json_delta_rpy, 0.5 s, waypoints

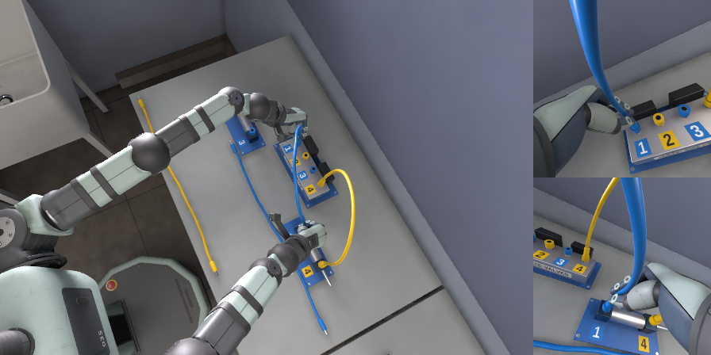R 650 7 107, 10 41 -91, 97 -24 0, 1, tips 14 30 106, 20 41 105, 5 45 107, -8 35 52. L 753 251 102, 11 -39 -91, -97 -26 -1, 1, tips 13 -32 105, 20 -44 106, 6 -48 107, -9 -35 52. Base. Camera 447 -77 1009, 17 26 -95, 91 -42 5

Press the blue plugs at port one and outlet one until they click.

{"right": {"position": {"x": -12.1, "y": -23.5, "z": 11.3}, "grip": 0.33, "thumb": {"thumb_x": -1.0, "thumb_y": -9.7, "thumb_z": -1.3}, "index": {"index_x": -0.3, "index_y": 18.8, "index_z": -1.1}, "middle": {"middle_x": 0.1, "middle_y": 14.3, "middle_z": -2.2}, "ring": {"ring_x": 0.0, "ring_y": -1.0, "ring_z": 3.0}}, "left": {"position": {"x": -13.6, "y": 23.0, "z": 10.1}, "rotation": {"roll": -0.1, "pitch": 0.1, "yaw": 0.0}, "grip": 0.33, "thumb": {"thumb_x": -0.7, "thumb_y": 12.2, "thumb_z": 0.0}, "index": {"index_x": -0.8, "index_y": -16.5, "index_z": -1.1}, "middle": {"middle_x": -0.6, "middle_y": -11.4, "middle_z": -1.5}, "ring": {"ring_x": 0.0, "ring_y": 1.0, "ring_z": 3.0}}, "base": {"forward": 0.0, "left": 0.2, "turn_left": 0.0}}
